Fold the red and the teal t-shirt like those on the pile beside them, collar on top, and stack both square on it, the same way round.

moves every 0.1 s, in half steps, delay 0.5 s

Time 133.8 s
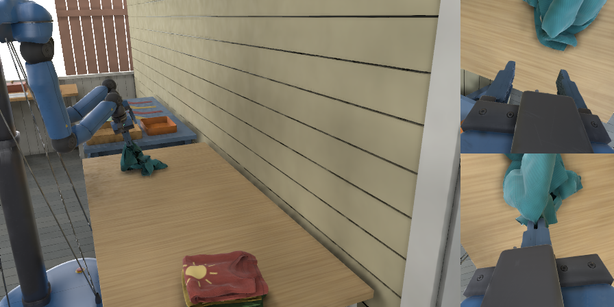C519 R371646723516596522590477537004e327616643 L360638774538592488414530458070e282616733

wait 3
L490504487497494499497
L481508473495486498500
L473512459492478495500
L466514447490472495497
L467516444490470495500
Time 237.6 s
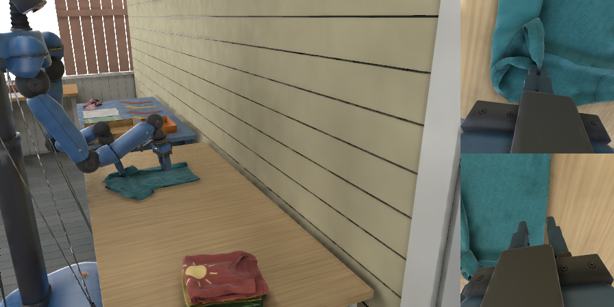C519 R420666687513598513563502422032e349636638 L364675703526596512550497414004e280643729

R496500519500496500500 L495500510500496500500 B500500490
R497500514 L497498508 B500500492
R497498510500498500500 L496498506502498499500 B500500494
R498498507 L498500505500498500500 B500500496
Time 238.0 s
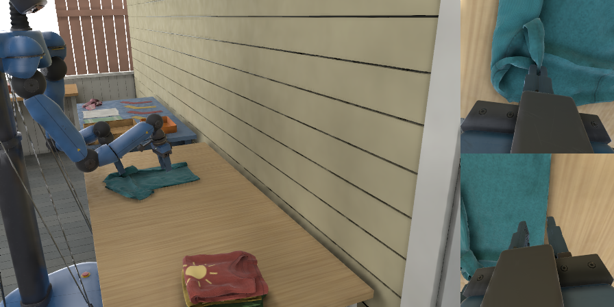C519 R420665687513598513562502422032e349635638 L364675703526596512551497414004e280642730

R500500504 L499500503500498500500
hold
hold
hold
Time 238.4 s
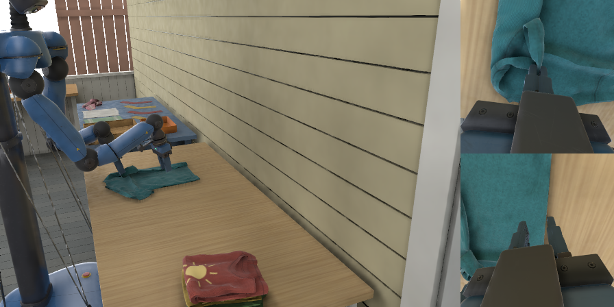C519 R420666687513598513562502422032e349634638 L364675703526596512550497414004e280642731

hold
hold
R495500487 L501500497
R488500470499498498500 L504502494503498501500
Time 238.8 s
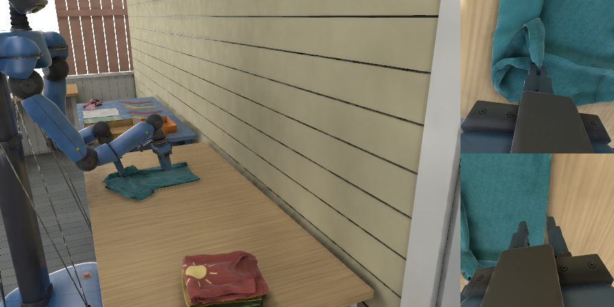C519 R420666687513598513562502422032e349634638 L364675703526596513551497414004e280642731

R483500455497498497500 L505504490
R480502443496498495500 L505504485503498503500
R478502438496496495500 L506504487503496503500
R474502439496496495500 L506504487503496503500
R472504440494496496500 L506504487503496503500
R472506440494496496500 L506504487506496504500
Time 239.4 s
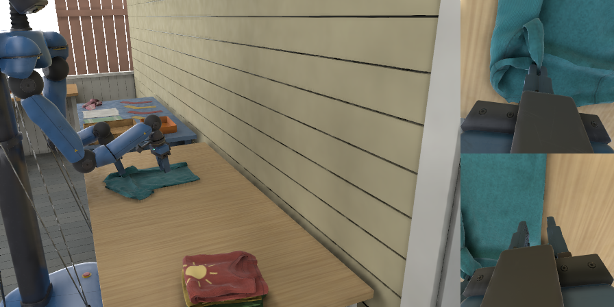C519 R418666681514598512563501422032e346636635 L365676702526596514551499414004e282642730

R471506443497496497500 L508504488506496504500
R467508444497494499500 L506506489506494504500
R466512445497492499500 L506506489508492503500
R467514448 L505504490508494505500
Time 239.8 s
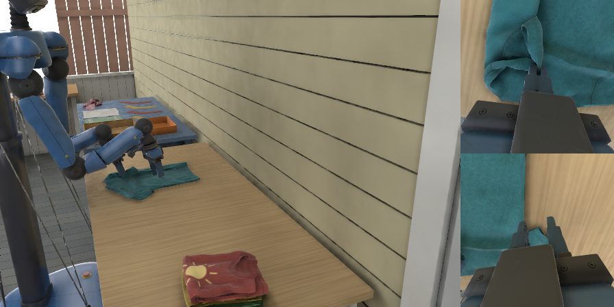C519 R412666668518598509565496424032e337640628 L366677699523596517554502416004e287643728

R472512461500496500500 L503502490506494504500
R479510474498494501500 L502502495505496502500
R489506487
L500500500
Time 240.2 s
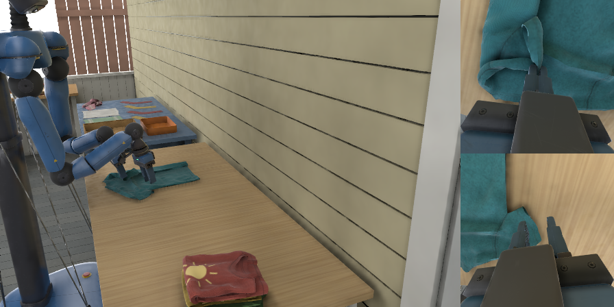C519 R405668655519598508569493428032e327643621 L368678697519595523557509418004e292644725

R500500500
hold
L500500500500498500521
hold
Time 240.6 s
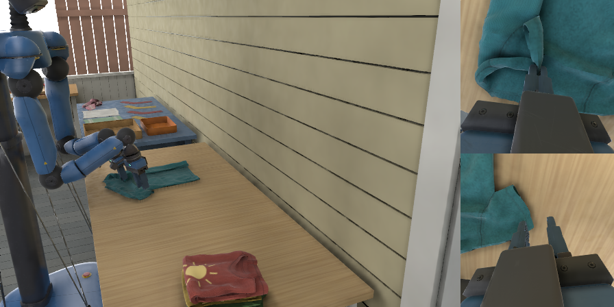C519 R400670648519598508571492430032e320644618 L368678695516595528559513420004e296644723

hold
hold
hold
hold
hold
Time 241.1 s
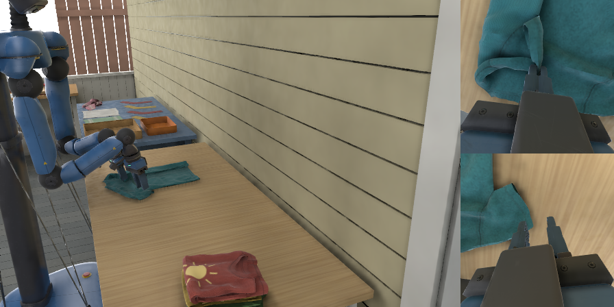C519 R400671648519598508571492430032e320644618 L368679695516595527559513421012e296644723

hold
L499498498
L502498493496502501500
L504498488494502500500
L506498483491500499500
L508498477490500497500
L512498476488500496500
L514498475486502497500
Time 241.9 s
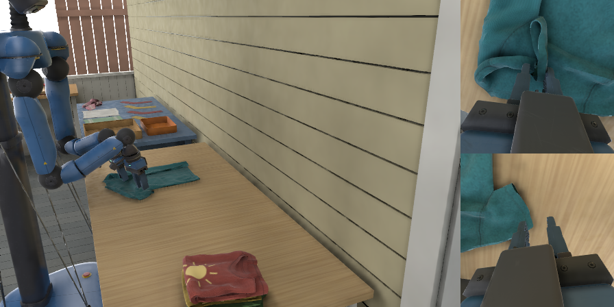C519 R400671648519598508571492430032e320644618 L368678695516595527559513420025e296644723

L514498475486502497500
L512500476488502496500
L510500481492500497500
L506500487495500498500
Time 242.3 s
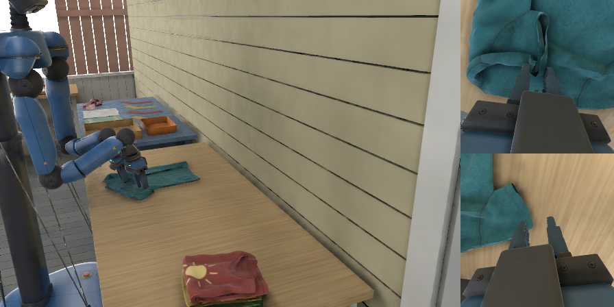C519 R401671648519598508571492430032e320644618 L370678691517596520559507419025e297644722

L504500494
hold
L500498500
hold
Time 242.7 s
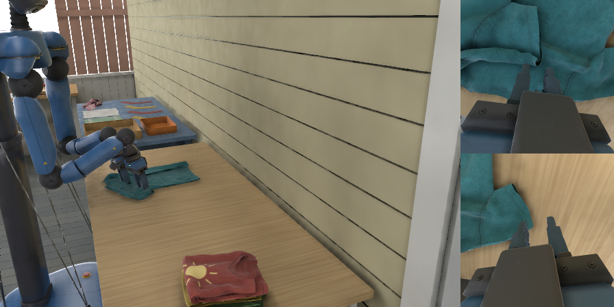C519 R401671648519598508571492430032e320644618 L373678685520597511558497419025e298644721

hold
hold
R497500499 L505482502497502499507
R496502500 L516466502497504499500
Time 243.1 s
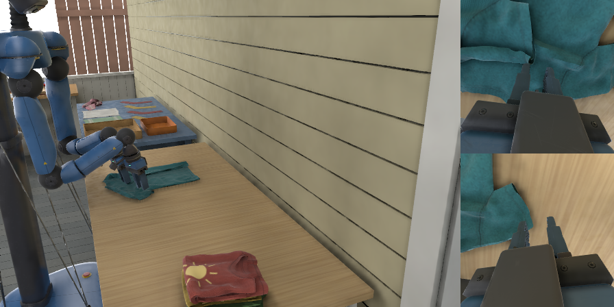C519 R401671648519598508571492430032e320644618 L374678684521597509558496419025e298644721

R493506503499500503500 L541460506499508498500
R489508504 L565462511499508498500
R490510506500500504500 L577474515500508500500
R492508507498500505500 L582486517501508502500
R494506507 L583492521503506503500
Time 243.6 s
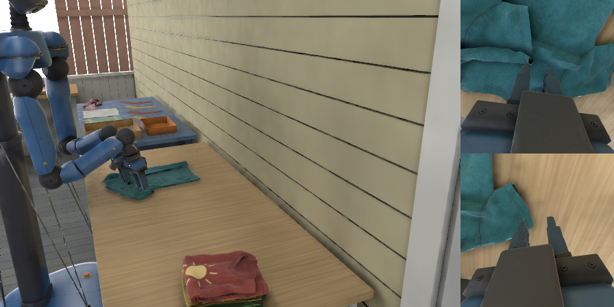C519 R400671648519598508571492430032e320644618 L375674684521597508557494418030e300644720

R494508507499500503500 L582492524503504503500
R491508505500498504500 L582494522503504501500
R493506505500498504500 L582496522503506501500
R493506505497500503500 L582496522501506502500
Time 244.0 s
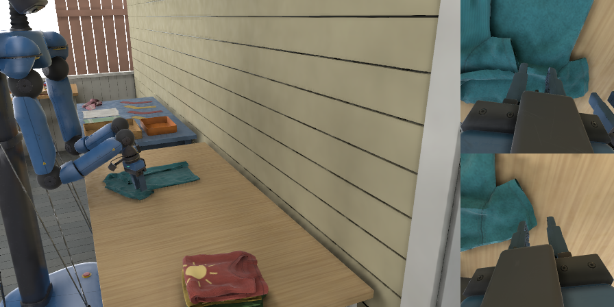C519 R398673650516599507571494430032e320644618 L392668688521597506551494414032e312642715

R493508505497500503500 L582496522501504502500
R493508505 L582500522501504502500
R495508504500500504500 L581506520501504502500
R495510504 L579512521499502503500
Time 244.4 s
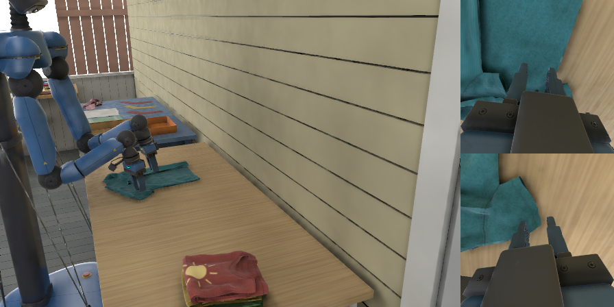C519 R396674651513599506572495430032e320644618 L410667693519598508548497412032e328638712

R497510503499500503500 L579518521499502503500
R496510501497500503500 L578524519499502503500
R496508501498500505500 L574526519499502503500
R496506501 L559524514498502501500
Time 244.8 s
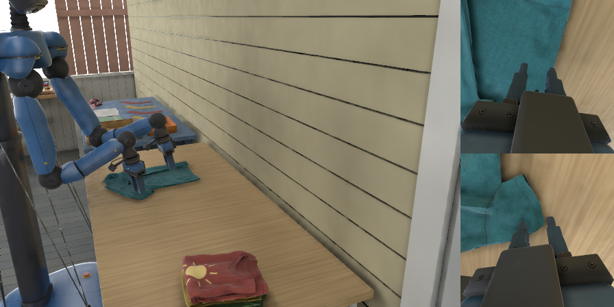C519 R395676652510599505572496431032e320644618 L429668698517598507545499411032e343630711

R498504501 L540520508500502500500
L519510505
hold
hold
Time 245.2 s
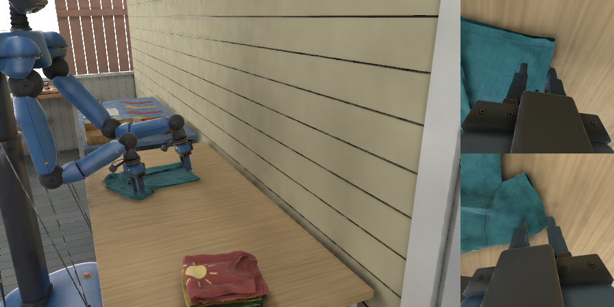C519 R394679652507600503572497431032e321644619 L446673702514599506544500410032e359619712

L499500498
hold
hold
R500504500499498503500 L501506497498500501500
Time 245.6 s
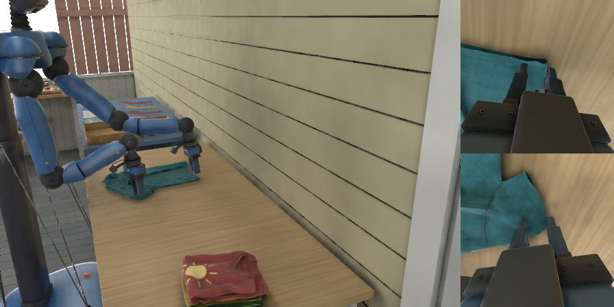C519 R394679653507600503572497431032e320644619 L452676704514599506543500410032e365613712

R500508500 L501516497
R502514499498500505500 L499526498499500503500
R502516499496500506500 L499530498498500505500
R503514501498500505500 L500526500498500505500
